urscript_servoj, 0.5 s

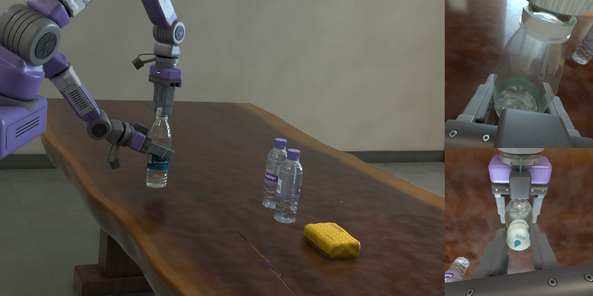R joints 19 34 -17 95 -11 41 20, 424 -432 231, 1 0 -100, 71 70 0, 32. L joints -62 111 -25 51 2 -30 16, 433 -445 106, 50 -78 -37, -84 -54 0, 61. Torso joints 319. Camera -1566 -759 641, 97 7 -24, 10 -99 10
servoj([0.3299, 0.5929, -0.3045, 1.6647, -0.1861, 0.7175, 0.3482]) # right
rq_move(168) # right
servoj([-1.0869, 1.9299, -0.4414, 0.8859, 0.0357, -0.5304, 0.2842]) # left
rq_move(89) # left
set_torso([0.319])

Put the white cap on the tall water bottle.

servoj([0.1349, 0.6515, -0.5851, 1.6666, 0.0777, 0.7041, 1.2508]) # right
rq_move(181) # right
servoj([-1.0886, 1.9289, -0.4419, 0.8890, 0.0375, -0.5323, 0.2819]) # left
rq_move(94) # left
